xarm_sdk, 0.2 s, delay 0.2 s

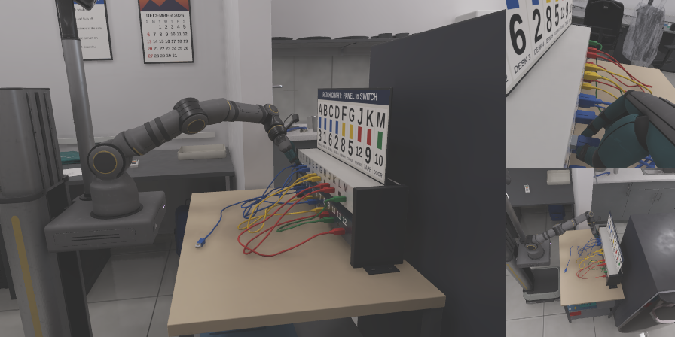R 636 65 147, 55 -13 -82, -31 -95 -6, 1, tips 9 30 102, 13 50 105, 5 38 53. Base. Camera 366 -1004 394, 10 97 -23, 99 -11 -3
arm.set_servo_cartesian([636.1, 65.4, 146.7, -175.7, -34.3, -20.7])
arm.set_gripper_position(8)
arm.move_thumb(9.0, 30.2, 102.4)
arm.move_index(13.2, 49.7, 104.9)
arm.move_middle(5.4, 37.6, 53.3)
base.move(0.0, 0.0, 0.0)

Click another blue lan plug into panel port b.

arm.set_servo_cartesian([646.5, 66.4, 145.6, -173.1, -34.2, -24.5])
arm.set_gripper_position(0)
arm.move_thumb(18.7, 62.9, 83.4)
arm.move_index(20.7, 15.7, 83.4)
arm.move_middle(5.4, 37.1, 53.9)
